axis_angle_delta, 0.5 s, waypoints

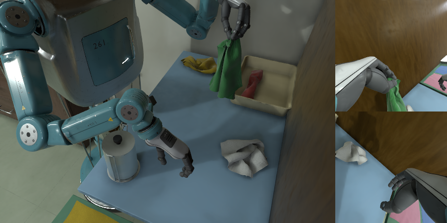R 544 -166 973, 0 -1 -100, 98 21 0, 47, tips 15 16 124, 21 78 125, 4 78 125. L 495 160 1217, 29 -55 -79, -93 3 -37, 0, tips 16 -45 122, 21 -57 125, 4 -54 123. Base. Camera 791 -495 1582, -45 55 -70, 77 63 0

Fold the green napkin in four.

right gripper: 4.7; thumb: 0.0 0.0 0.0; index: 0.0 0.0 0.0; middle: 0.0 0.0 0.0
left position: 0.0 0.0 0.0; thumb: 0.2 -1.7 -0.8; index: -0.1 1.6 -0.7; middle: 0.0 0.4 -0.2
base: 0.0 0.0 0.0
